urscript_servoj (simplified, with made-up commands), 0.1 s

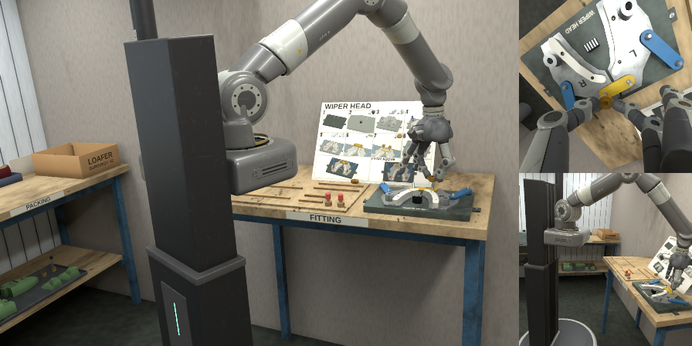R joints 17 52 12 84 -28 53 -94, 686 -99 85, 1 0 -100, 17 98 0, 20, tips 0 -23 176, 30 100 175, 0 21 177, -30 95 176. Torso joints 852. Base. Camera -561 -864 523, 59 76 -27, 77 -63 -9
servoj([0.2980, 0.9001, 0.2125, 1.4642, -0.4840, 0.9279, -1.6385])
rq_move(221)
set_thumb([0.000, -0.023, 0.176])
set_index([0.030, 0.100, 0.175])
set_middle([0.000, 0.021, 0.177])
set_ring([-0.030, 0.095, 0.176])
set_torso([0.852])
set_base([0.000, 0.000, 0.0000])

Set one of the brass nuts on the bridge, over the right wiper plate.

servoj([0.2919, 0.9086, 0.2085, 1.4480, -0.4907, 0.9521, -1.6451])
rq_move(246)
set_thumb([0.000, -0.013, 0.173])
set_index([0.030, 0.099, 0.175])
set_middle([0.000, 0.007, 0.172])
set_ring([-0.030, 0.094, 0.176])
set_base([0.000, 0.000, 0.0003])
